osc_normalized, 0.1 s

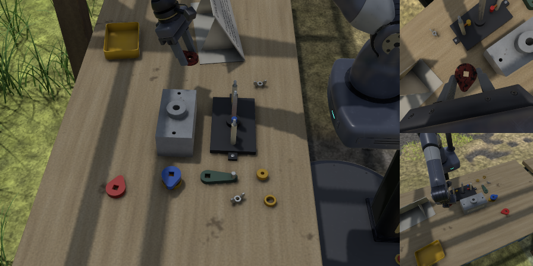R 573 -50 131, -35 12 -93, 33 94 0, 47. Base. Camera 471 964 958, 5 -66 -75, -100 -6 -1

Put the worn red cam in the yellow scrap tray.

[0.084, -0.080, -0.021, -0.006, -0.004, -0.318, 0.32, 0.000, 0.000, 0.000]
